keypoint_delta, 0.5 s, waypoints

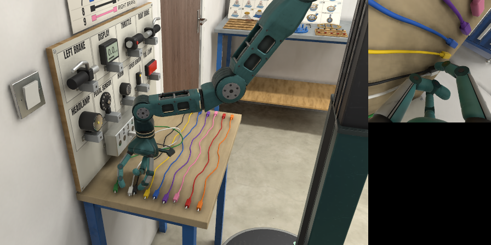R -150 678 796, -18 77 -62, -22 -64 -74, 45, tips 0 30 106, 19 11 153, -36 21 155. Base. Camera 1511, 0 50 87, 100 0 0

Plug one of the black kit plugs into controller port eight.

R515479522497498497498504504i499499499m504498498 B500500500
